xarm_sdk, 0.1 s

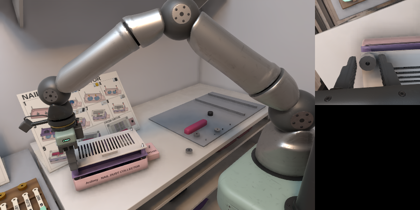R 451 463 109, 0 0 -100, 97 -26 0, 35. Base. Camera -107 587 492, 71 -59 -39, -66 -75 -5
arm.set_servo_cartesian([450.6, 462.8, 108.5, 179.8, -0.1, 75.0])
arm.set_gripper_position(273)
base.move(0.0, 0.0, 0.0)

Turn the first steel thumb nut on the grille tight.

arm.set_servo_cartesian([450.6, 462.8, 107.5, 179.8, -0.1, 102.0])
base.move(0.0, 0.2, 0.0)
